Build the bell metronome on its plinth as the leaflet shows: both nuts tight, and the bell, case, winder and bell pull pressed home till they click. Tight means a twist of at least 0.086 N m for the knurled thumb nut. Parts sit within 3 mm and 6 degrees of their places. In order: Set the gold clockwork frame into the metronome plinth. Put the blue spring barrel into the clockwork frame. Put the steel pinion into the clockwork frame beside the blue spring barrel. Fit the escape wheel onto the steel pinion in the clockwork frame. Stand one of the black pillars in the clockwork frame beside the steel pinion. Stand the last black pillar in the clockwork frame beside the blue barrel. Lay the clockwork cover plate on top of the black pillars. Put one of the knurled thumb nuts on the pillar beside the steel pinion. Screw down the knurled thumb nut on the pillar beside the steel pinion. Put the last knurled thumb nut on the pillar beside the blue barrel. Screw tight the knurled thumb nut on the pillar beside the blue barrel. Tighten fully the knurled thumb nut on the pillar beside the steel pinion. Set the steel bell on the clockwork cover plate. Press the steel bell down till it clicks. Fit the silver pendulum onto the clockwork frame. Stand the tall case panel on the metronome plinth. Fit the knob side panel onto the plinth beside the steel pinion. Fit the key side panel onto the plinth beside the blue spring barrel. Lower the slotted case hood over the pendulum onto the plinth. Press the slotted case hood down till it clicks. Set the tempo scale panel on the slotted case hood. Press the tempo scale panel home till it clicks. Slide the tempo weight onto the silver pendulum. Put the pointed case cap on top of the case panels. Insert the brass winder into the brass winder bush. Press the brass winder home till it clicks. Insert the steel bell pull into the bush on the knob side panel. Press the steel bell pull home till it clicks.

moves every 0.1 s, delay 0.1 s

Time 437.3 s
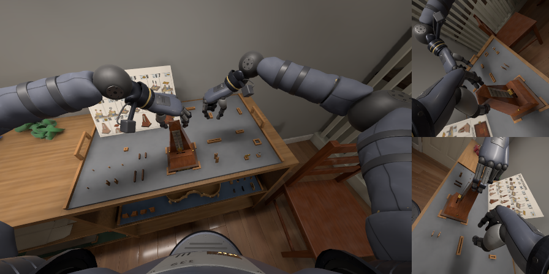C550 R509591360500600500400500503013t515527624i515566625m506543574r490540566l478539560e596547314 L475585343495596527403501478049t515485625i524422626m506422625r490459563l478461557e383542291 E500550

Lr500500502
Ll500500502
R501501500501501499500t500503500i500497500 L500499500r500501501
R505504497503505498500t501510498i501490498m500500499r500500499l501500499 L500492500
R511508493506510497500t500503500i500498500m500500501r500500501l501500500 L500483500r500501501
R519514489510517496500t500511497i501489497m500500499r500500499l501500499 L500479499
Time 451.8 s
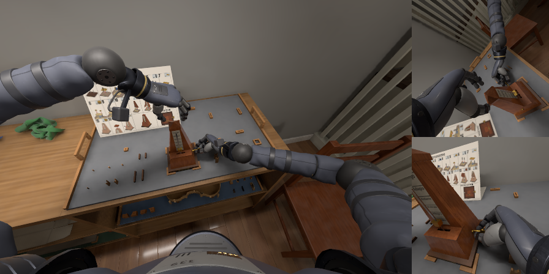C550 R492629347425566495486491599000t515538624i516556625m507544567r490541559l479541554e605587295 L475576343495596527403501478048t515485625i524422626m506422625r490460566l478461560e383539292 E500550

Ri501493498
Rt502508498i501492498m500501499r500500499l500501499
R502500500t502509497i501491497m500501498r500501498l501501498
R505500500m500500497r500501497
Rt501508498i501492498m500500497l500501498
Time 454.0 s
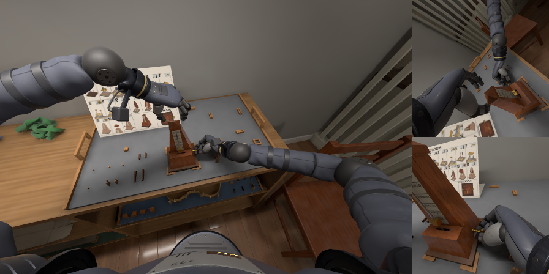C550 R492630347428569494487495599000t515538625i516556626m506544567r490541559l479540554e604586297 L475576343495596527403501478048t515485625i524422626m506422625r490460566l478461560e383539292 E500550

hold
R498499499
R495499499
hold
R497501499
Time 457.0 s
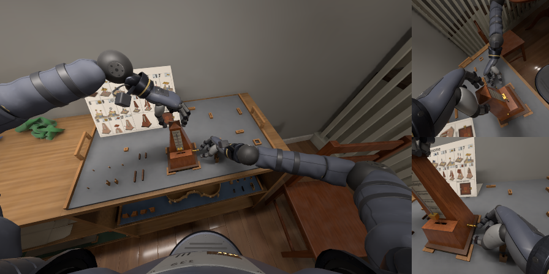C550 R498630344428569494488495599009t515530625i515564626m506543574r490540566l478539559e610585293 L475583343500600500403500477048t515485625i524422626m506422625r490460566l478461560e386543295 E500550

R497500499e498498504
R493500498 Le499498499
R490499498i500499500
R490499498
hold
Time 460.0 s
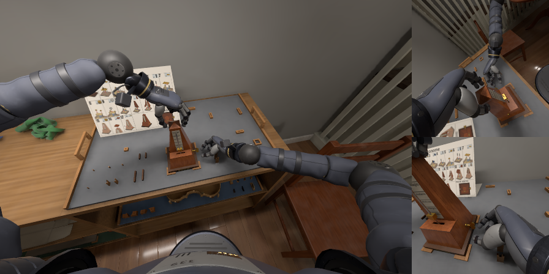C550 R499629344428569494488495599009t515530625i515564626m506543574r490540566l478539559e611584293 L475583343500600500403500477048t515485625i524422626m506422625r490460566l478461560e386543295 E500550

R497499499
R495499498
R492499497e495500505 L499500500
R491500497e494501505
R491500498
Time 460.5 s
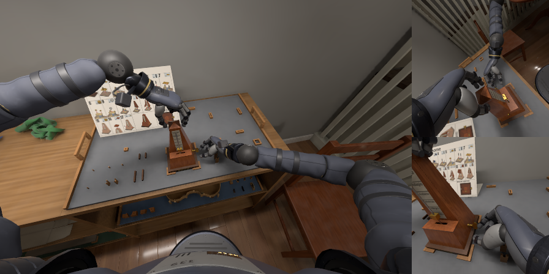C550 R497629343428569494488495599009t515530625i515563626m506543574r490540566l478539559e610585294 L475583343500600500403500477048t515485625i524422626m506422625r490460566l478461560e386543295 E500550

R491499498
hold
hold
Ri500500499
R493499497
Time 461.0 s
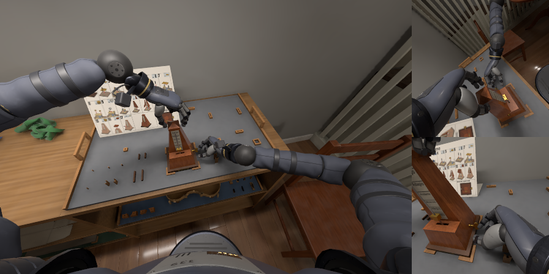C550 R495629343428570495489495599008t515530625i515563626m506543574r490540566l478539559e608585295 L475583343500600500403500477048t515485625i524422626m506422625r490460566l478461560e386543295 E500550

Ri500501500
hold
R494499498 L499499499
R500499499 L498495499
R506499500 L498492499t500495500i500505500m500504500
R506499501 L498490500t500488500i500513500m500512500
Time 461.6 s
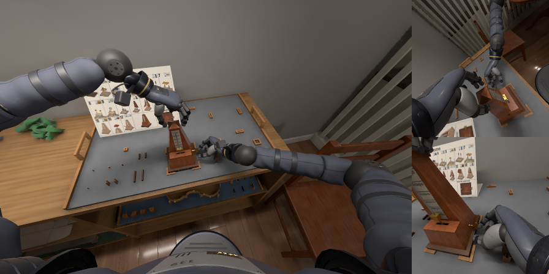C550 R496629343428569495488495599009t515530625i515564625m506543574r490540566l478539559e608585294 L475582343500600500403500477048t515485625i524422626m506422625r490460566l478461560e386543295 E500550

L500490500t500488500m500512500
L502494500t500488500i500514500m500512500
R501500500 Lt500490500i500507500m500505500
Lt500496500i500506500m500505500
Lt500496500m500504500
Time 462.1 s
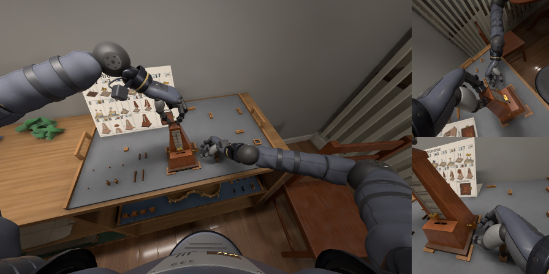C550 R498629344428569494488495599009t515530625i515564625m506543574r490540566l478539559e610584294 L475579343500600500403500477016t515469625i524439626m506437625r490460566l478461560e386541295 E500550

Lt500496499i499504499m500503499r500500499l501500499
Lt501488496i499506497m500506497r500500497l501499498
L499502500t500499500i500499500m500501500r501500500l501500500
L499506500r500500501
L499509500l500500501
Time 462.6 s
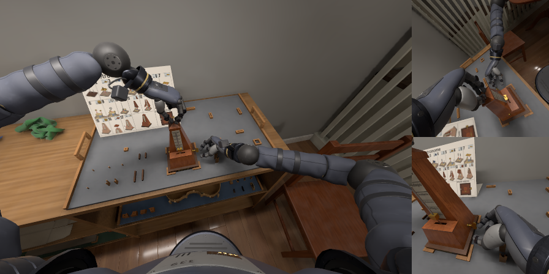C550 R498629344428569494487495599009t515530625i515564625m506543574r490540566l478539559e610584294 L475580343500600500403500477004t515462623i523443625m506442624r490460565l479461559e386542295 E500550

L500510499i500499500
L499512499
R499501501 Lt500502500m500497502
Lm501497502
hold
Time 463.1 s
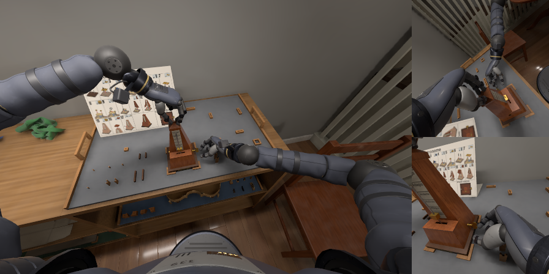C550 R498629344428569495487495599009t515530625i515564625m506543574r490540566l478539559e610584294 L475580343500600501403501477009t515465624i524441625m506442624r490460566l479461560e386543296 E500550

Lm501496503
R497500500 Lt500501500
R493500499 Lt500495499i500503499m500500501r500500499l500500499
R489500499 Lt500494499r500500497l500500498
R487500499 Ll500500497
R486500497 Lr500500497
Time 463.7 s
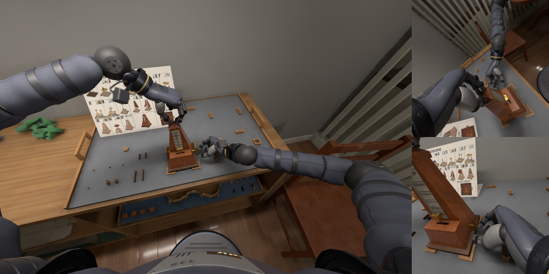C550 R496629344428570495489495599008t515530625i515562625m506543574r490540566l478539559e607586295 L475580343500600501403500477008t515465624i524443625m506443623r490460564l478461558e385543296 E500550

Lr500499498l501499498
R488501497499498501500 Lr500499498
Lr500499498l500499499
Ri500502501 Ll500500499
Lr500499498l500500498
Ri500503502 Lt501494498
R490501497 Lr500499498l500499498
R495501498
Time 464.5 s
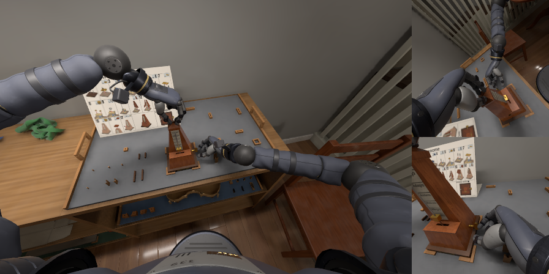C550 R495629344428570496490495599008t515530625i515562625m506543574r490540566l478539559e607586295 L474580343500600501403500477008t514466624i524444624m506443624r490458560l478460554e385542296 E500550

R499501499i500504501
R503501501
R505501502 L498511500l501501501
Lr500501501
R502501502i500499499 L499511500
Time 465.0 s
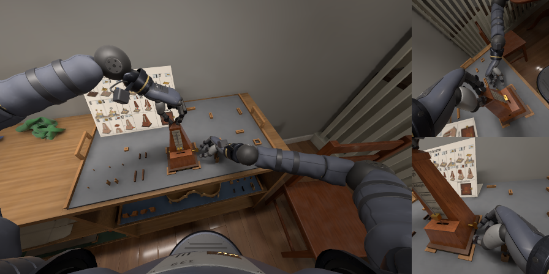C550 R497629344428569495488495599009t515530625i515565626m506543574r490540566l478539559e610585294 L475580343501600501403501477008t515465624i524443624m506442624r490458559l478459553e386543296 E500550

Lr500501502l500500501
hold
hold
hold
R499502502
hold
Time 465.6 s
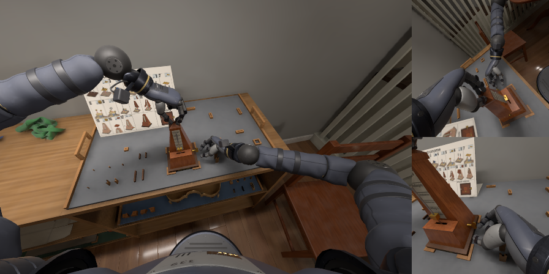C550 R498629344428569494488495599009t515530625i516563625m506543574r490540566l478539559e610585294 L475580343501600501403501477008t515465624i524443624m506442623r490459561l478460555e386543296 E500550

L498511500
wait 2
R507496503 L498502500
R514491505 L499493500e502493501
R518489506e514481498 L500484500m500501500e501489500
R517490503 L500479500t500505502i500497501m500499501r500501505l501501505
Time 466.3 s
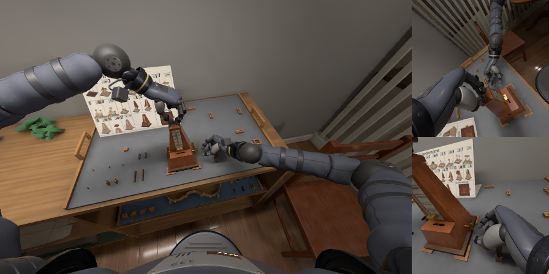C550 R502627345428569494488495599009t515530625i516563625m506543574r490540566l478539559e614580293 L475578342500600500403500477003t515460622i524443624m506442625r490459561l478460555e387540295 E500550

R511493502 L500485499
hold
R500500501 Ll500500501
hold
hold
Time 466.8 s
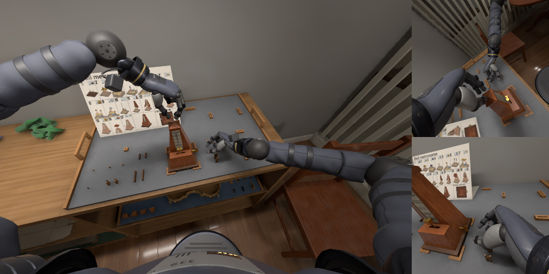C550 R506625346428569494488495599009t515530625i516563625m506543574r490540566l478539559e616577292 L475574343500600500403500477010t515466624i524441625m506441625r490460566l479461559e387539295 E500550

R500500499
R500500498
R500500498
hold
hold
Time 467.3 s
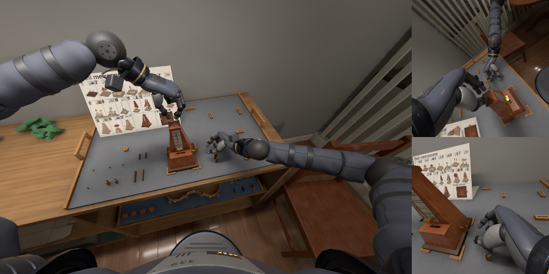C550 R506625345428569494488495599009t515530625i516563625m506543574r490540566l478539559e616578292 L475574343500600500403500477010t515466624i524441625m506441626r490460566l479461559e387539295 E500550

R500500499
Lt499502500i500496501m500501499
Lt499514502i499483503m499510490
Lt500530502i499467502m499518471
Lt500540499i492461498m499516461
Lt501534497i493470496m501505462
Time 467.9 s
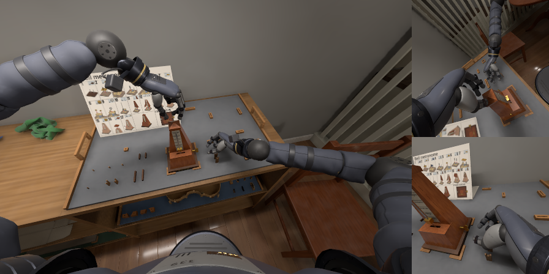C550 R506625345428569494488495599009t515530625i516563625m506543574r490540566l478539559e616578292 L475574343500600500403500477025t514478626i523424628m505452614r490460566l479461559e387539296 E500550

Li493485496m501499478
hold
Li499498499m500499496
hold
R500496502502497498500
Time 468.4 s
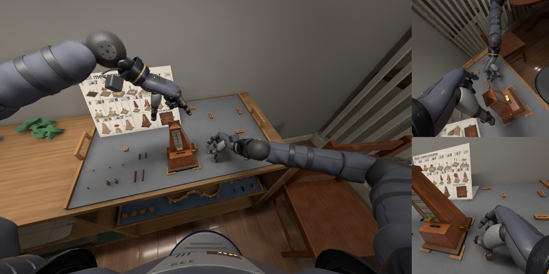C550 R506625345428569494488495599009t515530625i516563625m506543574r490540566l478539559e616578292 L475574343500600500403500477071t515512623i515395624m506457576r490460566l479461559e387539295 E500550

R500490504504493494500
R500482508506487490500
R500476511508482486500
R500473512509480484500e486428528
R500473511509480484500e477418525 Le500499500
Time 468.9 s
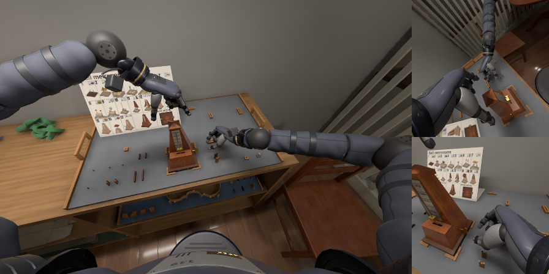C550 R506618348439579489469490595009t515530625i516563625m506543574r490540566l478539559e614562300 L475574343500600500403500477070t515512623i515398625m506457574r490460566l479461559e387539296 E500550

R501475511509482486500e472421518
R502478510508485487500e472434510
R502480508507486488500e475451505 Lt500495501i500502500
R501479509508485487500e486475502 L508501498504501500500t500486501i500510500
R500476510509482486500e496495501 L518504496509503501500t500484501i500511500
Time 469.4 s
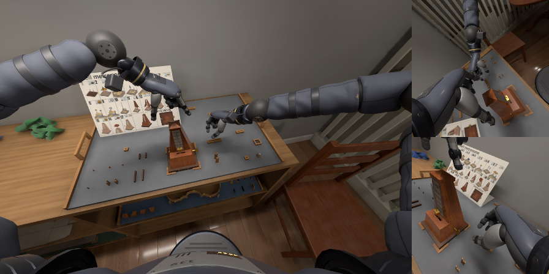C550 R508606354465593487439488578009t515530625i516563625m506543574r490540566l478539559e602527308 L475574343500600500403500477069t515511623i515399625m506457574r490460566l479461559e387539295 E500550

R500474509509479485500e497502502 L530508494514505503500t500487500
R501474509509479484500 L539512493519506503500t500488500i500510500
R501478508508482486500 L541519492521507503500t500487500i500513500
R500483506506487489500 L537526493520506503500t500487500i500512500
R500490503504492494500 L531534495516505502500t500489500i500511500
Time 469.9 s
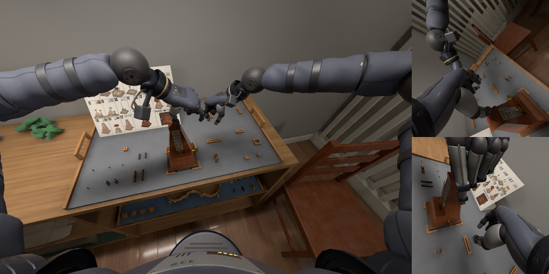C550 R509594359494600497414497551009t515530625i516563625m506543574r490540566l478539559e598524309 L490579341496596527401500486038t515489624i515416626m506457574r490460566l479461559e393537301 E500550

L526541496513505501500t500491500i500512500
L524544498511504500500t500492500i500510500
L524544499509503500500t500498500i500506500
L528539500508503500500t500497500i500503500
L534534501508502500500t500496499i500506499
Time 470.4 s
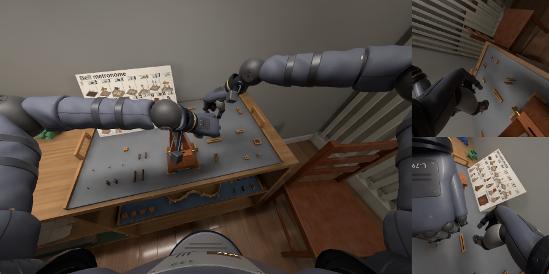C550 R509591360500600500411500545009t515530625i516563625m506543574r490540566l478539559e597523309 L505599340497587549400500494017t515476624i515432626m506457574r490460566l479461559e403549310 E500550

R500500500 L541527501507502500500t499500500i500501500e539524516
L546521501507502500500t500495499i500506499
L550517502507502500500t500500501i500498500
L551516503506502500500t500499500i499498500
L552515503506502500500
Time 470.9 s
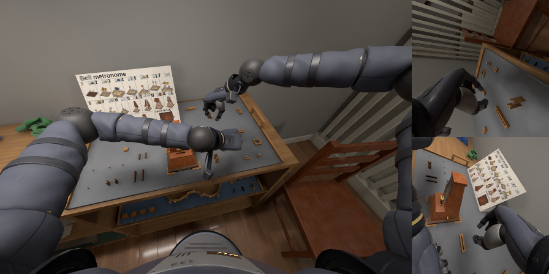C550 R509591360500600500411500545009t515530625i516563625m506543574r490540566l478539559e597523309 L528613341499580560400500498011t515472624i516437625m506457574r490460566l479461559e425562318 E500550

L551515503506502499500e550516502
L551515502506502499500e549514499
L549515503506502500500e548519494
L542518502506502500500e539530488
L531520502e528535484
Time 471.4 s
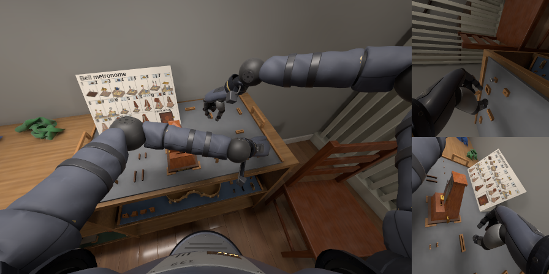C550 R509592360500600500411500545009t515530625i516563625m506543574r490540566l478539559e596523309 L557622343501573569400500503013t515473624i515433625m506457574r490460566l479461559e456575317 E500550

L517516501502500500500e516528486
L506507501
hold
hold
hold
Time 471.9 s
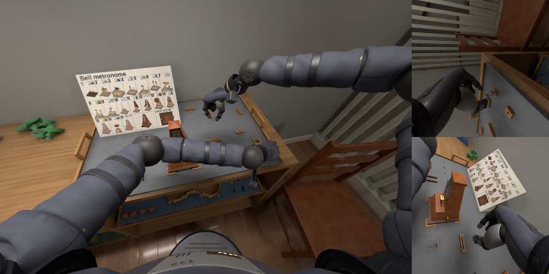C550 R509592360500600500411500545009t515530625i516563625m506543574r490540566l478539559e597523309 L564628344502571571400500503013t515473624i515433625m506457574r490460566l479461559e460582313 E500550

hold
hold
R500500501 L499500501
hold
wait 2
L500506500e498511495
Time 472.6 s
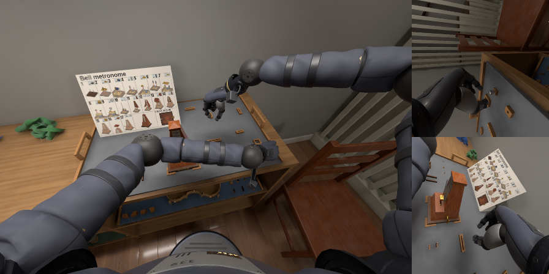C550 R509592360500600500411500545009t515530625i516563625m506543574r490540566l478539559e597524309 L564628344502571571400500503013t515473624i515433625m506457574r490460566l479461559e460582313 E500550

L500513500501500499500e498521490
L499516500e498521489
L500513500e499515491
L500508499e500509495
Le500504498
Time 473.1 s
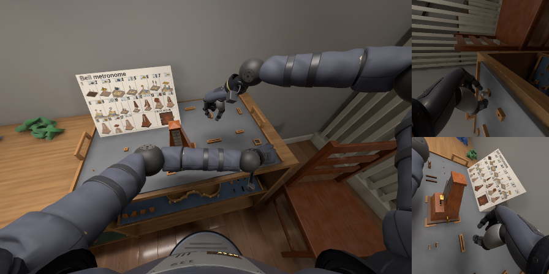C550 R509591360500600500411500545009t515530625i516563625m506543574r490540566l478539559e597524309 L564634344502570571400500503013t515473624i515433625m506457574r490460566l479461559e459590309 E500550

hold
Lt500496500i500504500
Li500505500
Lt500496500
Lt500496500i501505500
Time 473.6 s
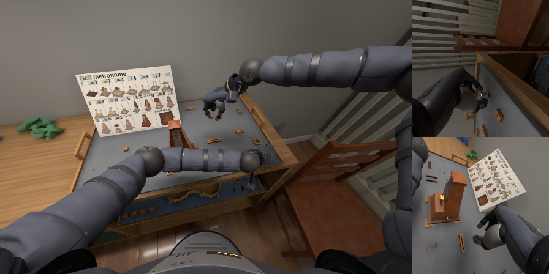C550 R509591360500600500411500545009t515530625i516563625m506543574r490540566l478539559e597524309 L564634344502570571400500503008t515470624i515437625m506457574r490460566l479461559e459590309 E500550

Li501505500
Lt500497500i501505500
Lt499496500i500505500
Lt500496500i499500500
Lt500498499i500504498
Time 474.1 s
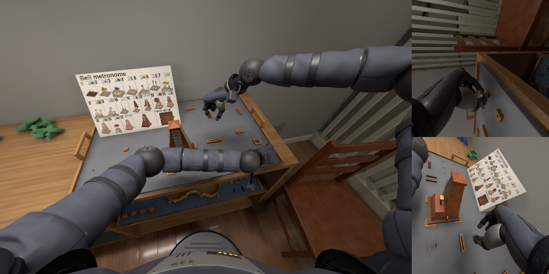C550 R509591360500600500411500545009t515530625i516563625m506543574r490540566l478539559e597524309 L564634344502570571400500503002t515466625i516441626m506457574r490460566l479461559e459590309 E500550

Lt501494498i502509497m500500498r500500499l500500499
Lt501490496i502513495m500500497r500500497l500500497
Li502512496m500500497l501500497
Lt501489497m500500497r500500497
L499496500m500500497r500500497l501499498
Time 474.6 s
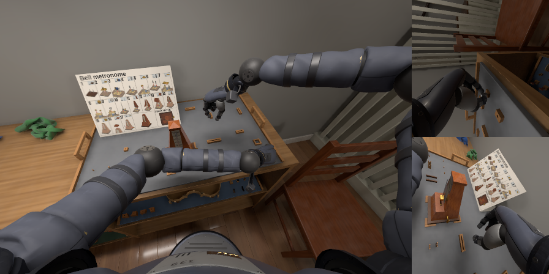C550 R509591360500600500411500545009t515530625i516563625m506543574r490540566l478539559e596524309 L564634344502570571400500503001t515465624i516443625m506456571r490460563l479461557e459590309 E500550

L499492500t501490497m500500497l500500498
L500487501m500500497r500500497l500500498
L500486500m500500497r500500497l500500498
L500490500
Lm500500497r500499498l500499498
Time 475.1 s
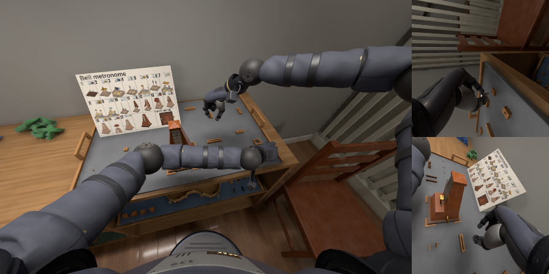C550 R509591360500600500411500545009t515530625i516563625m506543574r490540566l478539559e597524309 L564628344502570571400500503001t515465624i516443625m506456567r491460559l479460553e459588310 E500550

L500499500
hold
Lm500499498r499499499l500499499
hold
hold
L501500499m500500499r500499499l500499499
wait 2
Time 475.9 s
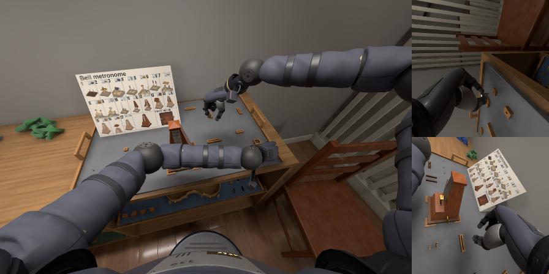C550 R509591360500600500411500545009t515530625i516563625m506543574r490540566l478539559e597524309 L564628344502570571400500503002t515465624i516443625m506455563r490458556l478458551e459588310 E500550

hold
R494491497500495500500t500503500i500499500 L489497498496497497500
R487480493500490500500t501513496i501489497m500500499r500500499l501501499 L476494495492493493500
R478470489500484499500t500504500i500497500m500500501r501500500l501500500 L461491492489489489500
R471466485500480499500t501511497i501491497m500500499r500500499e482497508 L451490489486486486500
R465472482500478500500t502521491i503481491m500500497r500500497l500500498e477498510 L446489489484485484500
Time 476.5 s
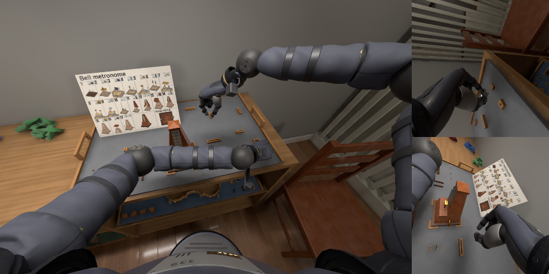C550 R504584358500600500405500533000t516538623i516557624m506543574r490540566l479539559e594524310 L555626342503577564401510493002t515465624i516443625m506455563r490458556l478458551e449592309 E500550

R461481480500477500500t500503499i500497499m500501500r499500500l500500501e470502513 L446489489484484484500
R458491479499477500500t500502499i500497500m500500497r500500497l500500498e465506514 L446489489485484484500
R456497478499478500500t499492502i496508502m500500502r500500502l500500502e461508514 L446489488487484483500
R460501479500481500500t499493502i498505502m500500502e465509511 L446490488490484481500
R468504483500485500500m500500502e471508508 L445490487492484479500
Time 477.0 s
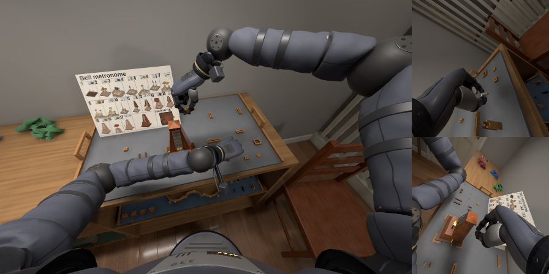C550 R484575347500600500400500491000t515541622i517554624m506543572r490540564l479539558e578525317 L527621334514589543414533461002t515465624i516443625m506455563r490458556l478458551e420601297 E500550

R483508490500492501500m500500501 L445491487493485478500
R495511497500497501500 L446491487494485479500
R501508500 L447492488494484479500
L446492490495485480500e456487438
L444494493497487483500e459477442
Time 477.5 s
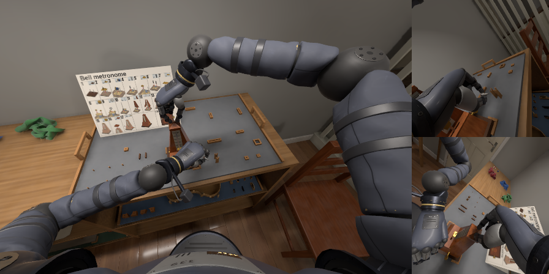C550 R475579342500600500403500477002t515535624i516559625m506543574r490540566l478539560e570529320 L499615327537584539447554435002t515465624i516443625m506455563r490458556l478458551e392603267 E500550

L444496496499490486500
R500500500 L446497499501491488500
L448498501502492488500
L451504508502490486500
L453513515503488484500
